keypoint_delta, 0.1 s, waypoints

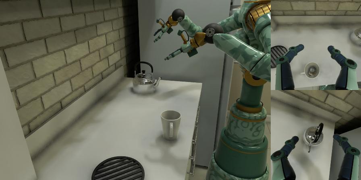R 101 211 1232, -68 67 29, 7 -34 94, 57, tips 0 -34 96, 0 34 97. L 117 210 794, -78 51 37, 43 1 90, 39, tips 0 25 97, 0 -25 97. Camera 565, -2 39 92, 100 5 0

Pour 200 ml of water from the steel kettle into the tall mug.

R449520526516503557554509533t500501500i500493500 L498487502502499504498499496t500500500i500500500
